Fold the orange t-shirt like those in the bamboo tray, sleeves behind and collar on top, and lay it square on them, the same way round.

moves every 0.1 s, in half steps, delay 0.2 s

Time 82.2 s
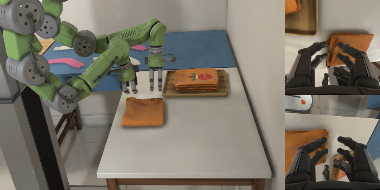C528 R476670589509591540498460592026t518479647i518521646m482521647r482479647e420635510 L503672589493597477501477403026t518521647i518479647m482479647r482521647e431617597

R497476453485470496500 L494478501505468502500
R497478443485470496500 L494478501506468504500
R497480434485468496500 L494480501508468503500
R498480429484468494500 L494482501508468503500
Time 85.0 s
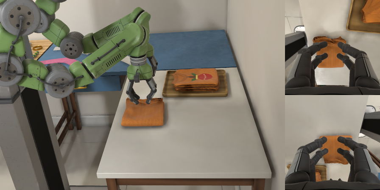C528 R490658535500600500400500506027t518478647i518522646m482522647r482479647e423616504 L492658590501600500600499494028t518522647i518478647m482478647r482522647e418619596

R505508482500474500500 L479502472499468498500
R505510481500470500500 L478506470499464498500
R504510479500468500500 L478508470497464499500
R504508479503470501500 L478508468497464499500
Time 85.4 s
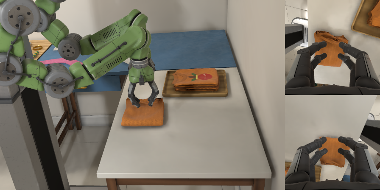C528 R492659532500600500401500488029t518477647i518523646m482523647r482477647e423616504 L489659585501600500599499516031t518524647i518477647m482476647r482524647e415622596

R506508480502470499500 L479510468498464501500
R506510480500468500500 L479510468500464500500
R505510481500468500500 L479512468499464498500
R505508481500470500500 L481512467497464499500
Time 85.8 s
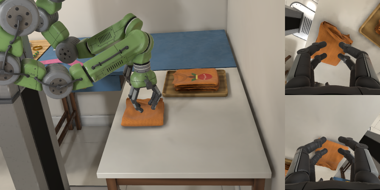C528 R493662527499600501406500465030t518477647i518523646m482523647r482477647e423616502 L484661578502600500591498542031t518524647i518477647m482476647r482524647e413625597

R506508480500470500500 L483514466497464499500
R506508480500470500500 L483514466499464498500
R506510480500470500500 L484514468500464500500
R505510481500470500500 L484514468498464501500
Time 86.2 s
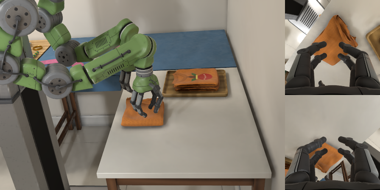C528 R495664523498600501417499444030t518477647i518523646m482523647r482477647e423615502 L480665570503600500575498566031t518524647i518477647m482476647r482524647e412630599

R505508481500468500500 L485516465497464499500
R505508481500468500500 L485516465497464499500
R505510481500470500500 L485516465497466499500
R506508480500470500500 L487516464499468498500
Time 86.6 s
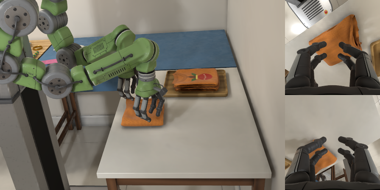C528 R496666519498600500431499428030t518477647i518523646m482523647r482477647e423615501 L478668564503600500557498582031t518524647i518477647m482476647r482524647e413633599

R506508480500470500500e501474497 L487520464501472497500
R505508481502470499500 L487522464499474498500
R504510479502470499500 L489524464499476498500
R505510481500470500500 L489524464499476498500
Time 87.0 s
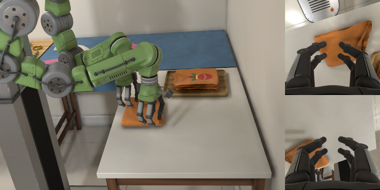C528 R498668514497600500452499412030t518477647i518523646m482523647r482477647e424611500 L475673555505600502533497594031t518524647i518477647m482476647r482524647e415637599

R505508482500472500500e508510499 L489524465499478498500
R504506485500474500500 L491522469500480500500
R503504488500480500500 L494518476500484500500
R503502492500486500500 L495510483499490498500
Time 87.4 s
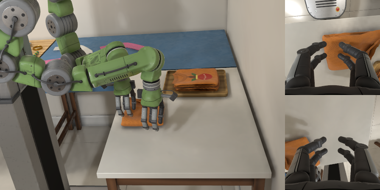C528 R499671510497600500473499404030t518477647i518523646m482523647r482477647e425613500 L473678547506600503516496599031t518524647i518477647m482476647r482524647e418640597

R498502496 L496506491
L497502499500498500500
hold
L498498501
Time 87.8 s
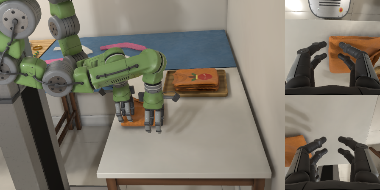C528 R500671508497600500482500402030t518477647i518523646m482523647r482477647e426612500 L472680544506600503510496599031t518524647i518477647m482476647r482524647e418641596

hold
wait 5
L498502501
L498506501
L500510500
